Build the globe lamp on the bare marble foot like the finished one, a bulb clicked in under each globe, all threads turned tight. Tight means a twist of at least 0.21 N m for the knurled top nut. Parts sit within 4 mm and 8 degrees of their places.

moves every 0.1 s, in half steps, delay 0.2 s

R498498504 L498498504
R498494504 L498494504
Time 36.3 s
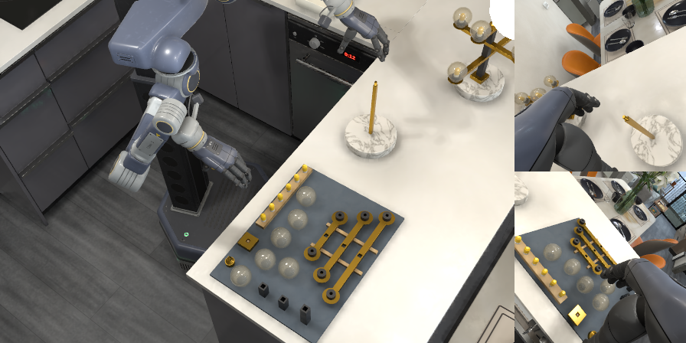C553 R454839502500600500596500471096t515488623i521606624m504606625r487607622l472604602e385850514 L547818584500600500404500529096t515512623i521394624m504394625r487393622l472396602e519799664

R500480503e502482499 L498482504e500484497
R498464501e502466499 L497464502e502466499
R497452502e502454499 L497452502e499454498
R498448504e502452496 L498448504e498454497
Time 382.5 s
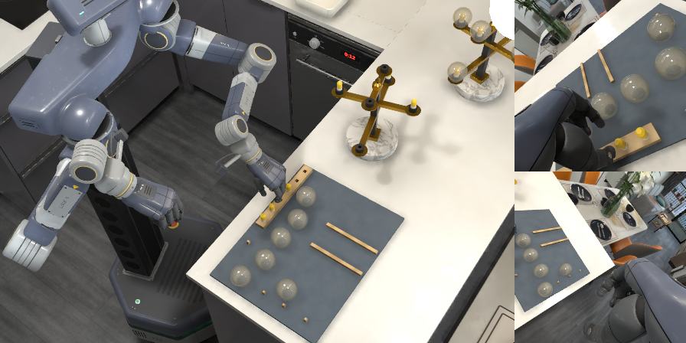C553 R426800444500600500599500484024t515520625i515574626m506544575r490540566l479540559e350805432 L480878508501600500415500553016t515475625i516431626m506457574r490460566l478461559e473838600

L500534503498500501500
L498530504
L499518506
hold
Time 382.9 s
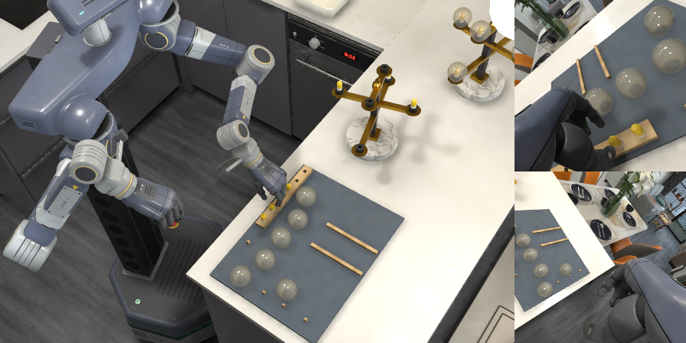C553 R426800443500600500599500484024t515520625i515574626m506544575r490540566l479540559e350805432 L480884508500600500416500554016t515475625i516431626m506457574r490460566l478461559e471840601

hold
hold
L498512501500498500500
L500528503
L498530504e496506501
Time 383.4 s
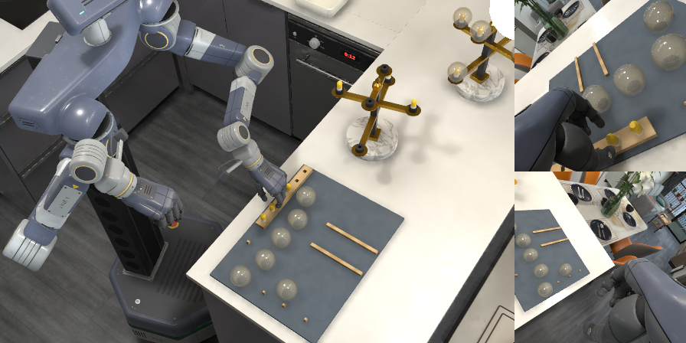C553 R426800444500600500599500484024t515520625i515574626m506544575r490540566l479540559e350805432 L480886509500600500416500553016t515475625i516431626m506457574r490460566l478461559e470841601

L498520504
L500510503
hold
hold
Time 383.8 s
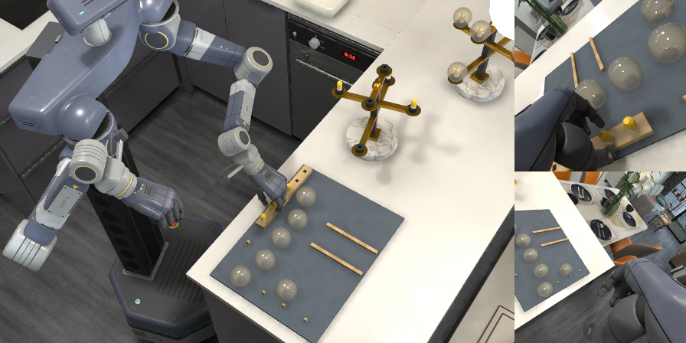C553 R426800444500600500599500484024t515520625i515574626m506544575r490540566l479540559e350805432 L480891509500600500415500553016t515475625i516431626m506457574r490460566l478461559e469843602

Lt500495500i500505500
Li500506500
Lt500495500i500506500
Lt500495500i500507500
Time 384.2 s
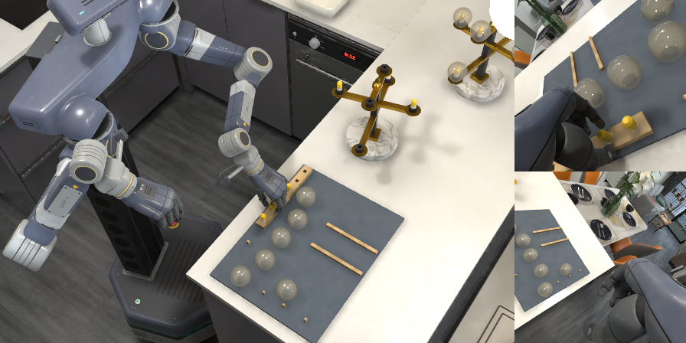C553 R426800444500600500599500484024t515520625i515574626m506544575r490540566l479540559e350805432 L480892509500600500415500553012t515472625i516434626m506457574r490460566l478461559e469843602

Lt500495500i501507500
Lt500495500i501507500
Lt500496498i501505498
Lt501490497i501510496m500500498r500500498l501500498
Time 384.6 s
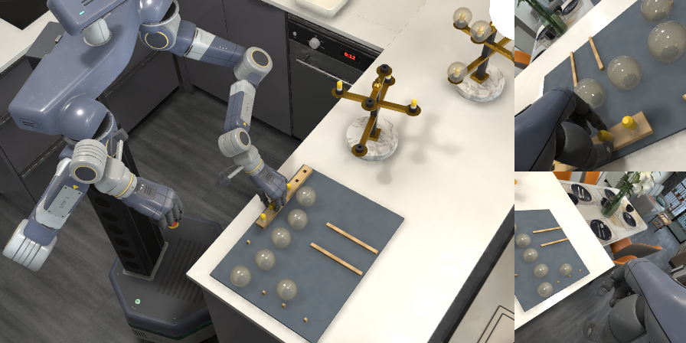C553 R426800444500600500599500484024t515520625i515574626m506544575r490540566l479540559e350805432 L480892509500600500415500553005t515468625i516440627m506457574r490460566l478461559e469843602

Lt501485495i502515494m500500497r500500497
Lt502485495m500500497r500500497l501499497
Lt502484495i503515495m500500497r500500497
Lm500500497r500500497l501500498
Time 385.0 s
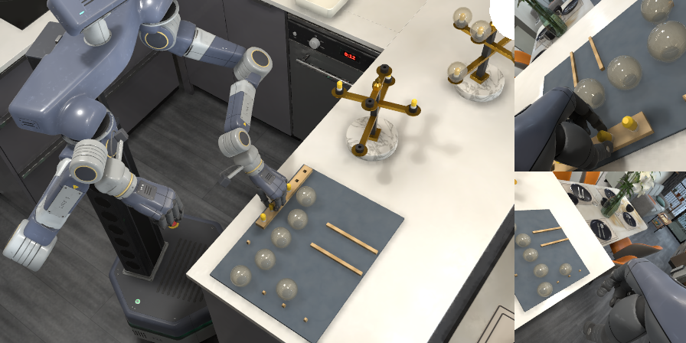C553 R426800444500600500599500484024t515520625i515574626m506544575r490540566l479540559e350805432 L480892509500600500415500553003t515467624i516442626m506456572r490460564l479461558e469843602

Lm500500497r500500497l500500498
hold
Lm500500497r500500497l500500498
hold
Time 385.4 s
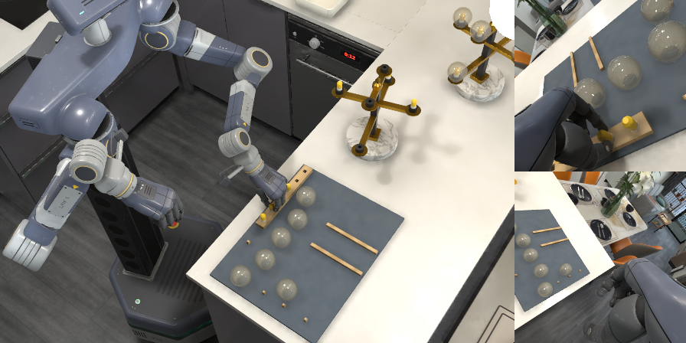C553 R426800444500600500599500484024t515520625i515574626m506544575r490540566l479540559e350805432 L480892509500600500415500553003t514466624i517441626m506456568r490460560l479460554e469843602

Lt503485495m500500497r500499498l500499498
L497492502
L497466502m500499498r500499499l500499498
L501436504500498500500
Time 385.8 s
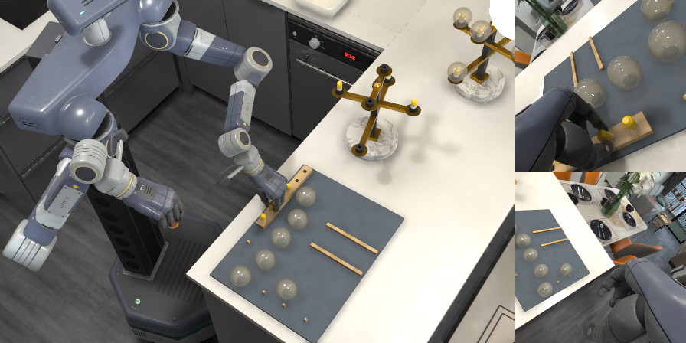C553 R426800444500600500599500484024t515520625i515574626m506544575r490540566l479540559e350805432 L480892509500600500415500553003t515466624i517441626m506456565r490459558l479460552e469843602

L510422510500492500500t504486495m500499498r499499499l500499499e520468493
L523422517500484500500e522464493
L540436525500474500500
L553450533500466500500r500499499
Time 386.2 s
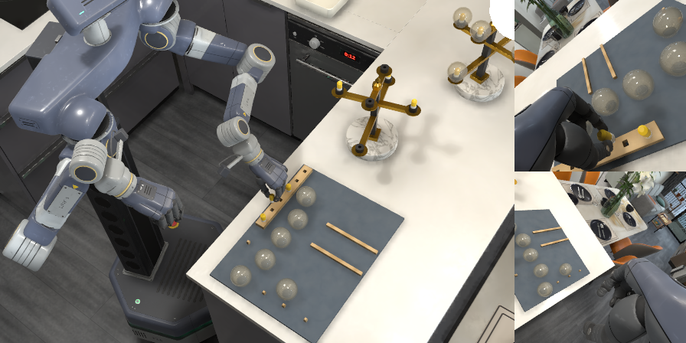C553 R426800444500600500599500484024t515520625i515574626m506544575r490540566l479540559e350805432 L482878510500600500413500549003t515466624i517441626m506455563r490458557l478458551e472839601

L560458535500462500500
L559460538500462500500
L558458536500462500500
L558458536500462500500e512470493
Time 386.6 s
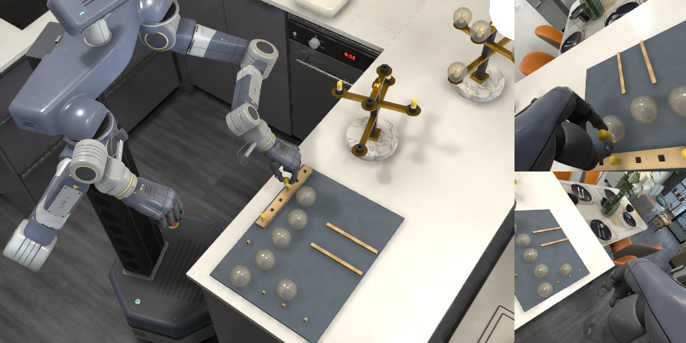C553 R426800444500600500599500484024t515520625i515574626m506544575r490540566l479540559e350805432 L494868516500600500403500526003t516466624i517441626m506455562r490457556l478458551e475834600

L558458536502462499500
L558458536502462499500
L557458535500462500500
L558458536500462500500
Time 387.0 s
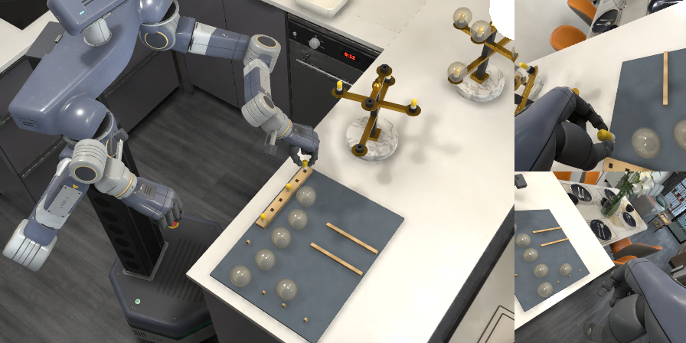C553 R426800444500600500599500484024t515520625i515574626m506544575r490540566l479540559e350805432 L507859524500600500400500497003t516466624i517441626m506455562r490457556l478458551e477829599

L558458536499460498500
L556460537500462497500
L556460537502462499500e509460483
L558458536500462500500
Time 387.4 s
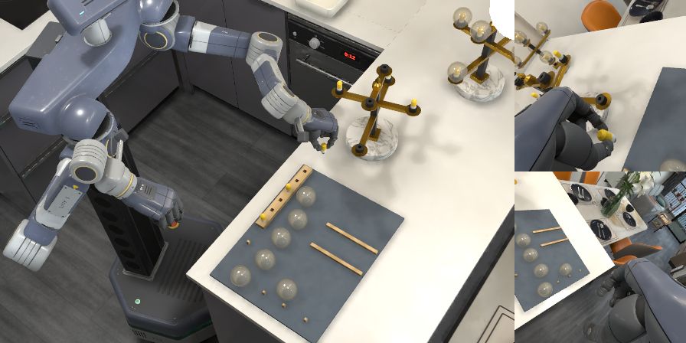C553 R426800444500600500599500484024t515520625i515574626m506544575r490540566l479540559e350805432 L520850531500600499405500468003t516466624i517441626m506455562r490457556l478458551e479823596

L557458535500462500500
L554460534500464500500
L543468530499470498500
L530476522500478497500
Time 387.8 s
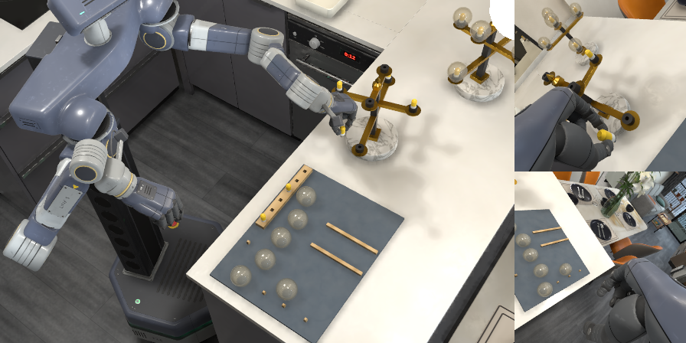C553 R426800444500600500599500484024t515520625i515574626m506544575r490540566l479540559e350805432 L533841538499600500418500442003t516466624i517441626m506455562r490457556l478458551e480814592

L515486513
hold
hold
Lt504486496r500499500
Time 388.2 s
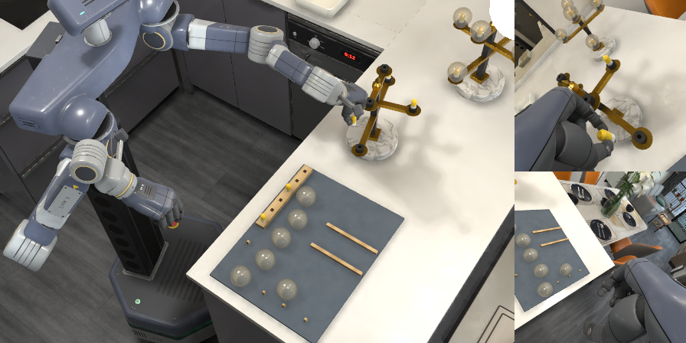C553 R426800444500600500599500484024t515520625i515574626m506544575r490540566l479540559e350805432 L539837541500600500427500432003t516466624i517441626m506455562r490457556l478458551e481809588

hold
hold
L501518502
L506538501500498500500
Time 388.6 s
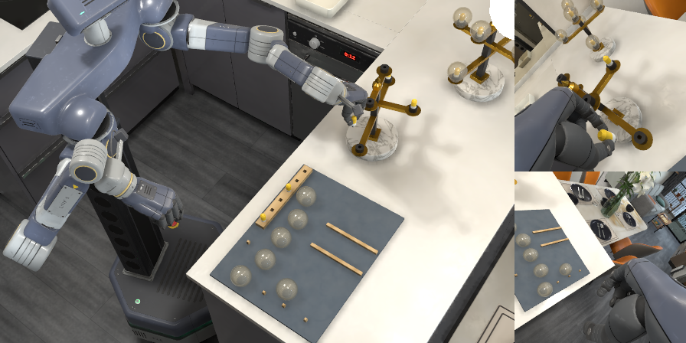C553 R426800444500600500599500484024t515520625i515574626m506544575r490540566l479540559e350805432 L539837541500600500427500432003t517467624i517441626m506455562r490457556l478458551e481809588

L507550500502498499500
L507554500
L506548501
L504536502e498512497
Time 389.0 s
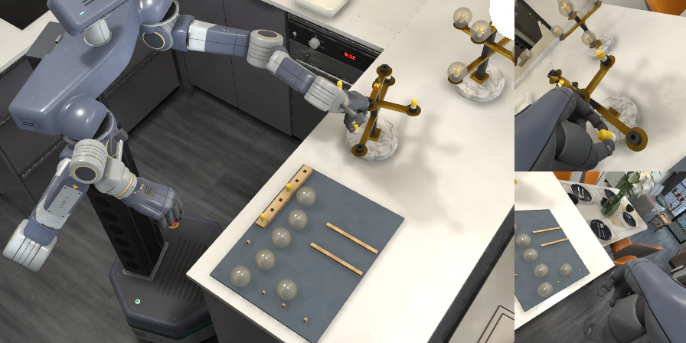C553 R426800444500600500599500484024t515520625i515574626m506544575r490540566l479540559e350805432 L541846541501600501427501432003t518467624i517441626m506455562r490457556l478458551e480812587

L501520502e499502498
hold
hold
hold
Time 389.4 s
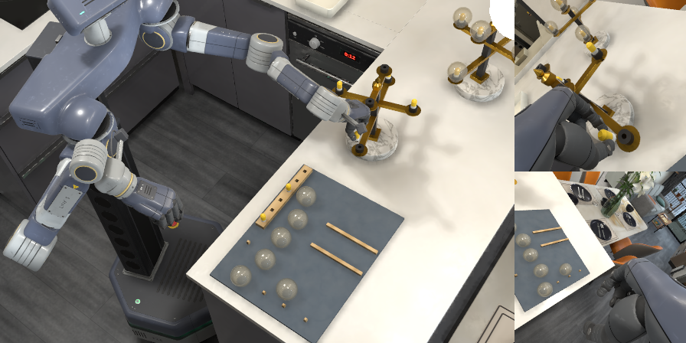C553 R426800444500600500599500484024t515520625i515574626m506544575r490540566l479540559e349805432 L542852540501600501427501432003t518467624i517441626m506455562r490457556l478458551e479815587

L507510500503500500500
L514520499506500501500t501485495
L512522499504502499500
L506520501
L501516504500500500500
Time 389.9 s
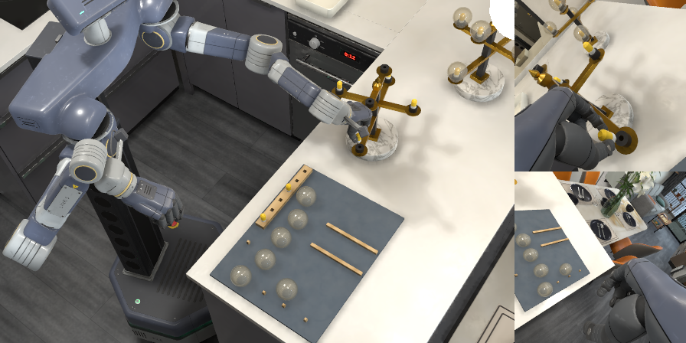C553 R426800444500600500599500484024t515520625i515574626m506544575r490540566l479540559e349805432 L543855540500600503427503432003t518467624i517441626m506455562r490457556l478458551e479815584

L498512504
L497510502
L497508502
L497504502
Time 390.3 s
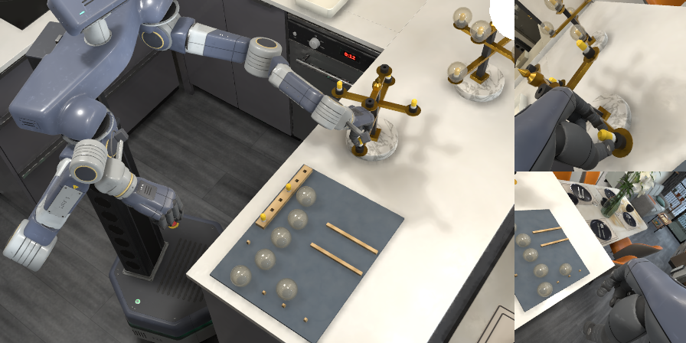C553 R426800444500600500599500484024t515520625i515574626m506544575r490540566l479540559e349805432 L544859540501600504427503432003t517467624i517441626m506455562r490457556l478458551e478817584

hold
hold
L498504504
L498508504t501489497i501512496
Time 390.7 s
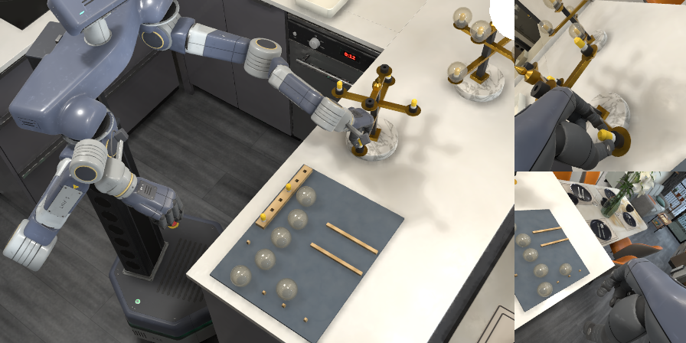C553 R426800444500600500599500484024t515520625i515574626m506544575r490540566l479540559e350805432 L544860540501600504427503432003t517466624i517441626m506455562r490457556l478458551e478817584

Lt500496499i500504499
Lt500501500i500499500
Lt500502500i500498500
Lt500503500i500497500
